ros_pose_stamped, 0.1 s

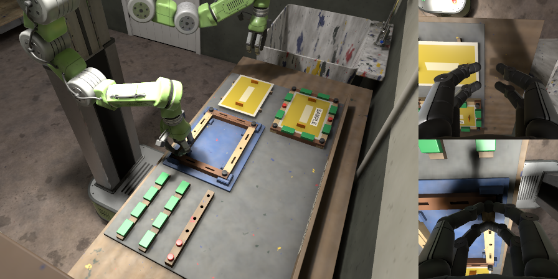R 411 -158 64, 0 14 -99, -100 0 0, 10, tips 19 -12 144, 18 14 145, -18 5 145, -18 -4 145. L 454 413 152, 0 0 -100, 0 100 0, 24, tips 18 20 146, 18 -20 147, -18 -20 147, -18 20 147. Base. Camera 800 -720 813, -31 62 -72, 89 45 0
right_pose: {position: {x: 0.4109, y: -0.1581, z: 0.0639}, orientation: {x: -0.705, y: 0.706, z: 0.048, w: 0.049}}
right_gripper: {position: 0.0097}
right_thumb: {thumb_x: 0.0191, thumb_y: -0.0116, thumb_z: 0.1442}
right_index: {index_x: 0.0184, index_y: 0.0141, index_z: 0.1450}
right_middle: {middle_x: -0.0184, middle_y: 0.0048, middle_z: 0.1450}
right_ring: {ring_x: -0.0184, ring_y: -0.0036, ring_z: 0.1454}
left_pose: {position: {x: 0.4543, y: 0.4129, z: 0.1523}, orientation: {x: -0.002, y: -1.000, z: -0.001, w: 0.001}}
left_gripper: {position: 0.0240}
left_thumb: {thumb_x: 0.0184, thumb_y: 0.0199, thumb_z: 0.1465}
left_index: {index_x: 0.0184, index_y: -0.0200, index_z: 0.1468}
left_middle: {middle_x: -0.0184, middle_y: -0.0200, middle_z: 0.1468}
left_ring: {ring_x: -0.0184, ring_y: 0.0201, ring_z: 0.1469}
base: {forward: 0.0000, left: 0.0000, turn_left: 0.000}

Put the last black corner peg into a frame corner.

right_pose: {position: {x: 0.4075, y: -0.1581, z: 0.0486}, orientation: {x: -0.705, y: 0.706, z: 0.049, w: 0.049}}
right_gripper: {position: 0.0000}
right_thumb: {thumb_x: 0.0181, thumb_y: 0.0272, thumb_z: 0.1144}
right_index: {index_x: 0.0184, index_y: -0.0399, index_z: 0.0941}
right_middle: {middle_x: -0.0184, middle_y: -0.0446, middle_z: 0.0909}
right_ring: {ring_x: -0.0184, ring_y: 0.0469, ring_z: 0.0883}
left_pose: {position: {x: 0.4548, y: 0.4127, z: 0.1522}, orientation: {x: -0.002, y: -1.000, z: -0.001, w: 0.001}}
left_gripper: {position: 0.0242}
left_thumb: {thumb_x: 0.0184, thumb_y: 0.0199, thumb_z: 0.1472}
left_index: {index_x: 0.0184, index_y: -0.0203, index_z: 0.1470}
left_middle: {middle_x: -0.0184, middle_y: -0.0203, middle_z: 0.1470}
left_ring: {ring_x: -0.0184, ring_y: 0.0200, ring_z: 0.1470}
base: {forward: -0.0002, left: 0.0000, turn_left: 0.000}
